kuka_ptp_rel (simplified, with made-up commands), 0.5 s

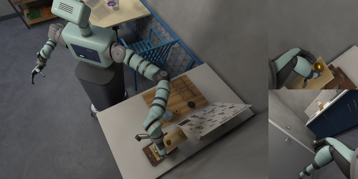R joints -46 36 16 139 67 -16 81, 297 -334 197, 67 73 -10, 69 -67 -28, 81, tips 13 -10 103, 18 89 104, 3 90 105. L joints 53 87 -36 77 89 -95 86, 510 603 313, 0 0 -100, -59 -81 0, 30, tips 13 -18 105, 20 -60 105, 5 -60 105. Torso joints 293. Base. Camera 628 492 1115, -46 -13 -88, -31 95 3

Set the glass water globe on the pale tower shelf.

L: PTP_REL {A1 2.16, A2 0.02, A3 0.39, A4 -1.03, A5 1.22, A6 -2.53, A7 -0.54}
L: GRIP(29.8)
